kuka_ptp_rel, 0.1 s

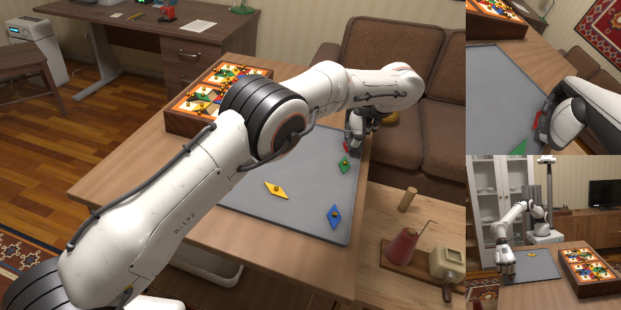R joints 44 55 50 16 59 -74, 709 -485 14, 0 0 -100, 100 -3 0, 0, tips 24 52 155, 26 79 157, 9 62 103, -14 57 92, -30 56 83. Torso joints 342. Base. Camera -87 -218 578, 77 8 -63, 13 -99 3

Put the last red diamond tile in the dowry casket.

PTP_REL {A1 -0.02, A2 -0.28, A3 0.02, A4 -0.19, A5 0.24, A6 0.12}
SET_middle({middle_x 0.1, middle_y 0.1, middle_z -0.9})
SET_little({little_x -0.2, little_y 0.0, little_z -1.1})
